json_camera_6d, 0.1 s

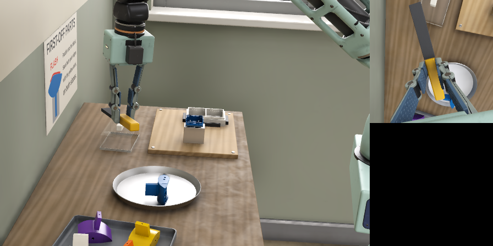R -137 -24 1368, -11 92 38, 91 -6 41, 21. Base. Camera 1427, 5 -93 -36
{"arm": {"position": [-0.137, -0.024, 1.368], "rotation": [-0.401, -0.395, 0.826, 0.909, -0.064, 0.411], "gripper": 0.021}, "base": [0.000, 0.000, 0.000]}

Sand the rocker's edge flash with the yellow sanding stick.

{"arm": {"position": [-0.086, -0.039, 1.407], "rotation": [-0.631, -0.333, 0.701, 0.765, -0.117, 0.633], "gripper": 0.000}, "base": [0.000, 0.000, 0.000]}
